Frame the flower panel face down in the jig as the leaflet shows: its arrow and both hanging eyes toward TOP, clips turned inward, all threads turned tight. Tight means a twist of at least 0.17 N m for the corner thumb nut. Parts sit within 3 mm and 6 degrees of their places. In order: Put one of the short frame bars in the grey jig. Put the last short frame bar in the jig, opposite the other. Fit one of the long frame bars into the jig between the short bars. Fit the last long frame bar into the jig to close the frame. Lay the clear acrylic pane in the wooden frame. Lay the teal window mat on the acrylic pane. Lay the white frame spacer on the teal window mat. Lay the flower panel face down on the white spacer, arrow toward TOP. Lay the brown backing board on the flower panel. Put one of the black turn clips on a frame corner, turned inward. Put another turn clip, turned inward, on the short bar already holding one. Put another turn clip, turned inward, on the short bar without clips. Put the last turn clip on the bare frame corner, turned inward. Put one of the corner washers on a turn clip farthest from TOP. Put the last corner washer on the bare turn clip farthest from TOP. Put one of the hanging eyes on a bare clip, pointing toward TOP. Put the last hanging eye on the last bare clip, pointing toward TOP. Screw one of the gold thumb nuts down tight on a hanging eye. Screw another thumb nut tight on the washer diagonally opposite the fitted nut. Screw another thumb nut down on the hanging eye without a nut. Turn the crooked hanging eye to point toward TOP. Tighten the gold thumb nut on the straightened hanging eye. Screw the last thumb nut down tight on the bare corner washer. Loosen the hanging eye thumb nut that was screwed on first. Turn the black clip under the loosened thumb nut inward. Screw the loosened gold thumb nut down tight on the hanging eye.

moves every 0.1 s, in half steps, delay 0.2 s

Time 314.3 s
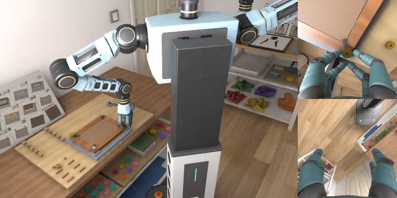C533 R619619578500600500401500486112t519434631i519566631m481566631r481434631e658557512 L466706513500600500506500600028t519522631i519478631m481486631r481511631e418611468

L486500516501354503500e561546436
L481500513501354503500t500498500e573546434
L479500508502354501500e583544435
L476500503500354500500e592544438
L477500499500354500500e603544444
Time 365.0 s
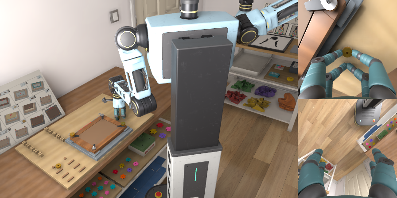C533 R619619578500600500401500486112t519434631i519566631m481566631r481434631e658557512 L455717541500600500499500600017t519516630i519483631m481494630r481504629e491652475

L499492497
L499480497500498500500
L499456497500494500500
L494434498500490500500e503498499
L477422494500488500500
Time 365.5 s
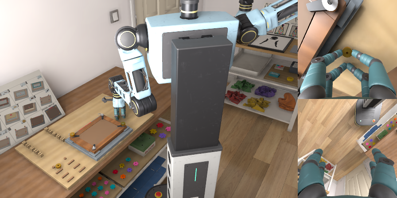C533 R619619578500600500401500486112t519434631i519566631m481566631r481434631e658557512 L455716541500600500499500600017t519516630i519483631m481494630r481504629e491651474

L455426489500484500500
L432448484500484500500
L418470479500484500500
L424490481500488500500
L444500484
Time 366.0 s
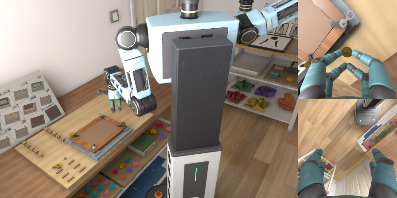C533 R619619578500600500401500486112t519434631i519566631m481566631r481434631e658557512 L449701540500600500489500599017t519516630i519483631m481494630r481504629e490652475

L470502490500496500500
L487500496499498502500
hold
hold
L499500497
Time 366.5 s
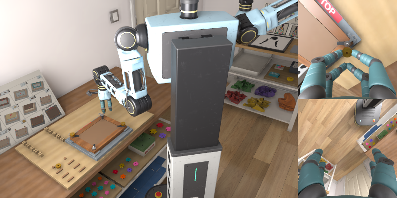C533 R619619578500600500401500486112t519434631i519566631m481566631r481434631e658557512 L438700537500600500483500599017t519516630i519483631m481494630r481504629e485653478

hold
hold
hold
L499502497
hold
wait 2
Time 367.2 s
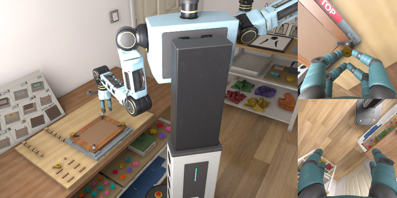C533 R619619578500600500401500486112t519434631i519566631m481566631r481434631e658557512 L438701537500600500483500599017t519516630i519483631m481494630r481504629e485653477

hold
L497500497e491500495
L493502496
L491504497
L488506498
L488504498
L488506498
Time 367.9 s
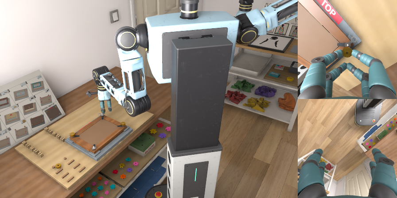C533 R619619578500600500401500486112t519434631i519566631m481566631r481434631e658557512 L437701537500600500483500599017t519516630i519483631m481494630r481504629e484653477

L491506497
L492508497
L497510497
L499512497
L499512497
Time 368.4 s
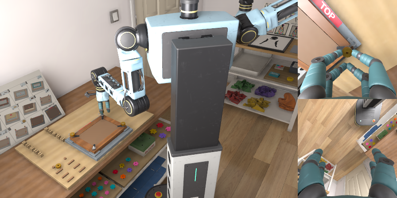C533 R619619578500600500401500486112t519434631i519566631m481566631r481434631e658557512 L435703537500600500484500599017t519516630i519483631m481494630r481504629e483653477

L499512497
L499510497
L499510497
hold
hold
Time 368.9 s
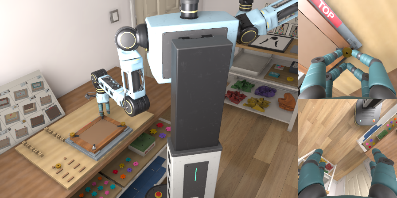C533 R619619578500600500401500486112t519434631i519566631m481566631r481434631e658557512 L435705537500600500484500599017t519516630i519483631m481494630r481504629e483653477

L499500497
hold
hold
hold
hold
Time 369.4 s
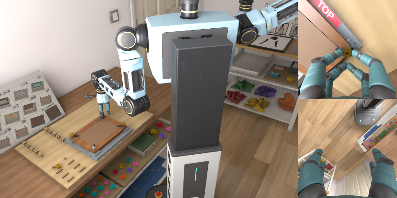C533 R619619578500600500401500486112t519434631i519566631m481566631r481434631e658557512 L435706537500600500484500599017t519516630i519483630m481494630r481504629e483653477

hold
L497500491500550500500
L496500482500600500500
L493500477500636500500e421480427
L489500475501646498500e408472427
L484500478501648498500e399464435
L481502481501650498500
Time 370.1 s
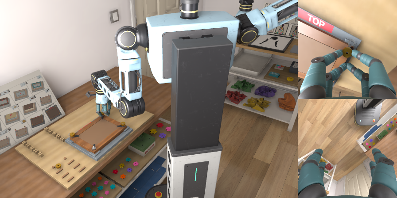C533 R619619578500600500401500486112t519434631i519566631m481566631r481434631e658557512 L435705534499600500529501596017t519516630i519483630m481494630r481504629e477652470

L477502486501648498500
L475500492501648498500
L473500497499648497500
L474500502500648500500
L477500507500648500500
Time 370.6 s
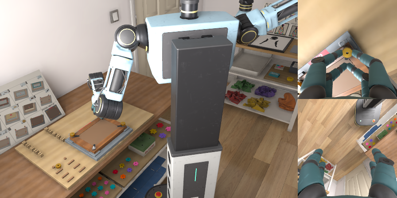C533 R619619577500600500401500486112t519434631i519566631m481566631r481434631e658557512 L431706531500600500600500506017t519516630i519483630m481494630r481504629e451641458

L479500512500648500500
L482502517498650499500
L487502521499648497500
L492500523501648498500
L497500522501646498500
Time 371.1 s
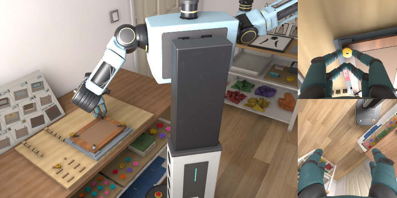C533 R619619577500600500401500486112t519434631i519566631m481566631r481434631e658557512 L426706533499600500558500418017t519516630i519483630m481494630r481504629e436631460

L503500522500648500500
L508500521500648500500i501525489
L513500517500648500500
L516500514500646500500
L520500509500646500500
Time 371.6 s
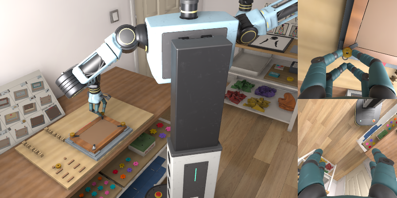C533 R619619577500600500401500486112t519434631i519566631m481566631r481434631e658557512 L426706538500600500452500413017t519516630i519483630m481494630r481504629e422619469

L522500505500646500500
L523502499500648500500
L523502495500648500500
L521500488500648500500
L520500485500646500500
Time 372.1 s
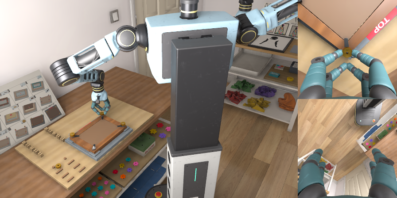C533 R619619578500600500401500486112t519434631i519566631m481566631r481434631e658557512 L430706541499600500400499505017t519516630i519483631m481494630r481504629e416611477

L515502480500646500500
L512502477498646499500
L506502475498648499500
L502500475500640500500
L498500480501598498500
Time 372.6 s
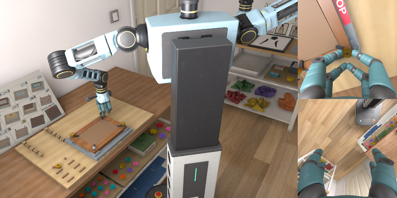C533 R619619578500600500401500486112t519434631i519566631m481566631r481434631e658557512 L435706538499600500460500592017t519516630i519483631m481494630r481504629e413605480

L497500489501550498500
Li501524489
hold
hold
L500502500500494500500t500487495i501519493m500517491r500485491
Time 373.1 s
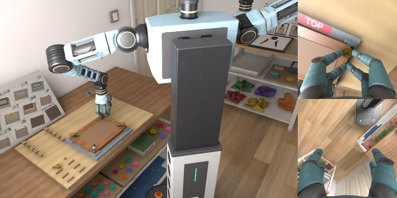C533 R619619578500600500401500486112t519434631i519566631m481566631r481434631e658557512 L435706535500600500526500597017t519517630i519483630m481494630r481504629e412600482

L500502500500486500500t500496499i500506498m500506498r500495498
L500502506500450500500t500501500i500499500m500499500r500501500
L500502513500410500500t500503500i500497500m500497500r500503500e508528488
L498502518500378500500t500504500i500495500m500495500r500504500
L494500519500364500500t500507500i500493500m500487500r500514500
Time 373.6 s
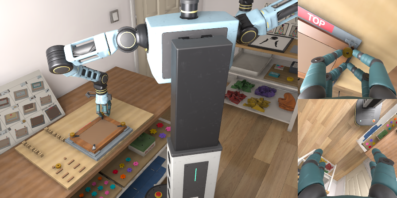C533 R619619577500600500401500486112t519434631i519566631m481566631r481434631e658557512 L435706535500600500510500599021t519519630i519482631m481492630r481506630e412601482

L489500520500362500500t500507500i500495500m500487501r500514501
L486500516500362500500t500502501i500499500r500512501
L484500511502362501500t500498501e514528484
L480498508502360501500i500502500
L480498504502360501500t500498500
